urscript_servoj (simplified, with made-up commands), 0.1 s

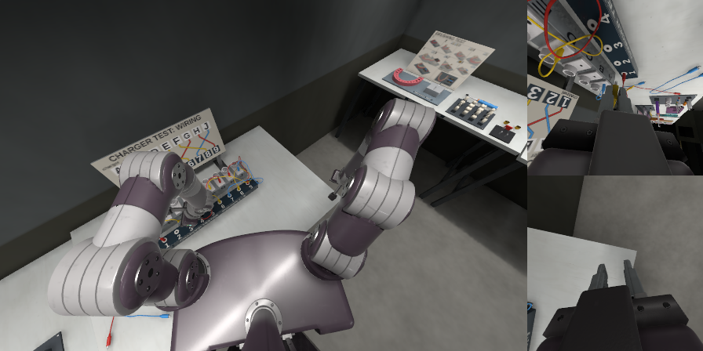R joints 37 26 37 113 0 -24 0, 366 -422 183, 37 -28 -89, -61 -80 0, 32. L joints -9 -1 82 93 -76 38 -11, 291 285 173, 4 60 -80, -100 6 0, 11. Torso joints 843. Base. Camera 10 -11 904, 52 -8 -85, -15 -99 0
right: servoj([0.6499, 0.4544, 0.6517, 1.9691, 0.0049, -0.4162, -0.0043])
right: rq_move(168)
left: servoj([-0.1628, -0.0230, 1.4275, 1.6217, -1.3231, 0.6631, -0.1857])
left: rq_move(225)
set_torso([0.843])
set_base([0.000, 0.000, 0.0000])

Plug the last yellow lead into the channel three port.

right: servoj([0.6503, 0.4645, 0.6449, 1.9693, 0.0020, -0.4192, -0.0021])
left: servoj([-0.3593, 0.1532, 1.4981, 1.5384, -1.5664, 0.7463, 0.0651])
left: rq_move(255)
set_torso([0.844])
set_base([0.000, 0.000, 0.0001])
